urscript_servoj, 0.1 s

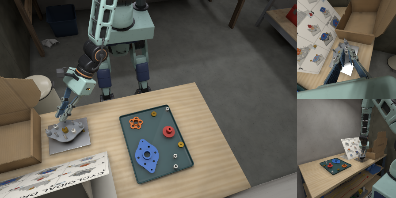R joints 2 30 -24 128 -132 20 -12, 481 -314 120, 39 -60 -70, -84 -54 0, 14. Torso joints 364. Base. Camera 905 -142 806, -51 21 -83, 27 96 8
servoj([0.0285, 0.5261, -0.4212, 2.2365, -2.3052, 0.3501, -0.2157])
rq_move(230)
set_torso([0.364])
set_base([0.000, 0.000, 0.0000])

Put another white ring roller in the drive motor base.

servoj([0.0894, 0.5791, -0.3562, 2.2267, -2.3679, 0.3878, -0.1493])
rq_move(255)
